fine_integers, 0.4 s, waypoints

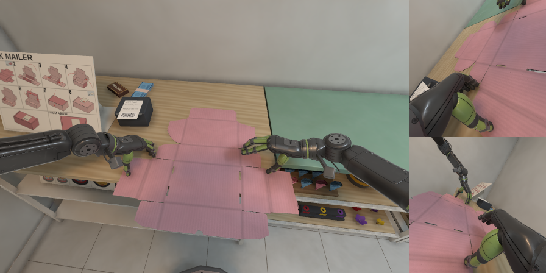R 475 -123 43, -7 55 -83, 27 81 52, 96, tips 14 -5 123, 21 106 124, 4 106 125, -13 107 122, -28 104 102. L 447 273 14, -1 -2 -100, -83 56 0, 87, tips 17 9 123, 21 -94 125, 5 -92 124, -12 -95 122, -27 -94 107. Base. Head 7 48. Camera 94 8 570, 66 8 -74, 12 -99 0
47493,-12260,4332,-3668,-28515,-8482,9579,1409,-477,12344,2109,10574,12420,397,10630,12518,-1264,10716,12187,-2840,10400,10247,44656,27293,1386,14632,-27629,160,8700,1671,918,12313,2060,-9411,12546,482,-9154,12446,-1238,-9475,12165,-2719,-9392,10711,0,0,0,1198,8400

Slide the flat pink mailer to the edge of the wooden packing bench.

48012,-12086,3729,-3537,-28506,-8711,9600,1038,-643,12252,2105,10622,12425,401,10647,12516,-1259,10714,12190,-2841,10414,10255,45181,27434,475,14615,-27638,314,7306,1292,-418,12509,2066,-9575,12494,359,-10028,12554,-1236,-9582,12156,-2784,-9646,10650,0,1,3,1198,8400
